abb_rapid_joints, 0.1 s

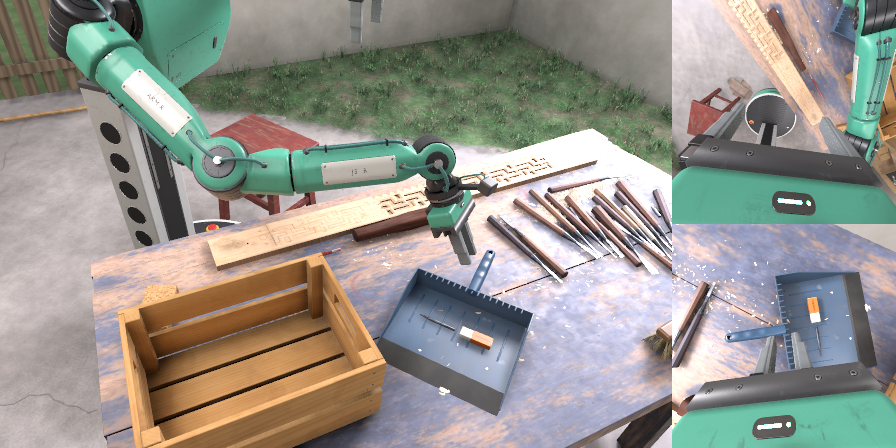R joints 61 16 -50 54 30 -73 35, 863 -229 134, 48 -12 -87, -15 -99 5, 23. L joints 114 9 -91 79 113 -97 71, 576 -47 472, 0 0 -100, 0 -100 0, 110. Torso joints 647. Camera 870 -968 798, -27 71 -65, 93 36 1
T_ROB_R: MoveAbsJ [61.4,16.3,-49.6,53.7,30.2,-72.7,34.9], vmax, fine, tool0;
T_ROB_R: g_MoveTo 23.1;
T_ROB_L: MoveAbsJ [114.1,9.2,-91.2,79.0,112.8,-97.0,71.1], vmax, fine, tool0;
T_ROB_L: g_MoveTo 110.0;
Set_torso [647.4];

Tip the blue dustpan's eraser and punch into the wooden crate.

T_ROB_R: MoveAbsJ [60.0,16.5,-49.5,54.0,29.8,-71.3,35.3], vmax, fine, tool0;
T_ROB_R: g_MoveTo 40.0;
